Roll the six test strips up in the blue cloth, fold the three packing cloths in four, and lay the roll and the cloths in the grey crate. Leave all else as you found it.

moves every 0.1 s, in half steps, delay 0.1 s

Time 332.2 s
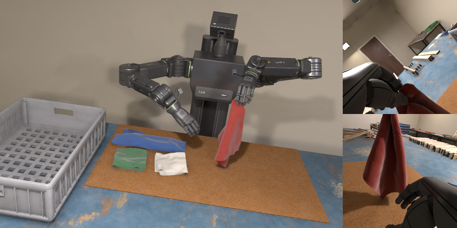C524 R540663585543585531564496423036t512515605i518564605m504564605r489564603l477566592e460631648 L581624575485590459530544585000t513460605i517446605m504449605r489454602l476452592e666597638

R500508500483472517500 L556540500507500497500
R502508501481470516500 L556538500507500497500
R504508501480470515500 L557538499507500497500
R506510499480470515500 L556538500507500497500e533522526
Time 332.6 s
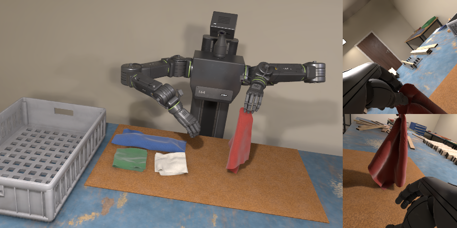C524 R539665585528592528577496436036t512515605i518564605m504564605r489564603l477566592e462630645 L591631574486591462530540586000t513460605i517446605m504449605r489454602l476452592e673603641

R508512499480470515500 L556538500505500496500
R510512500478470514500 L556536500505500496500
R512510501479470512500 L557536499507500497500
R513512499479470512500 L557536499507500497500
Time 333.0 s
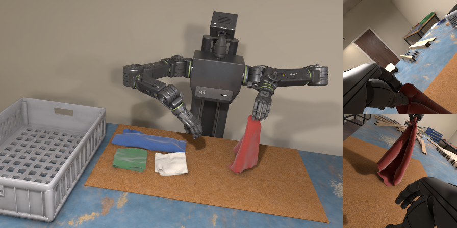C524 R540667584516597520587496452036t512515605i518564605m504564605r489564603l477566592e465630642 L601638574487593465531537588000t513460605i517446605m504449605r489454602l476452592e679607646

R516512499480470511500 L556536500507500497500
R518512498479470512500 L556538500
R526512498479468512500 L556538500507500497500
R532514496480470511500e529494476 L556536500
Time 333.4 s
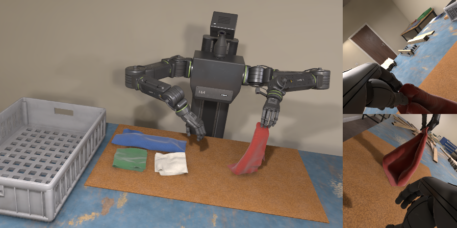C524 R542670583506599510595497469036t512515605i518564605m504564605r489564603l477566592e468631640 L610645574488594469532533589000t513460605i517446605m504449605r489454602l476452592e685612651

R545514492483472507500e540498472 L556536500507498497500
R556514490487478505500 L556536500507498497500
R563510491492484504500 L556534500
R564510489 L553534501504500498500
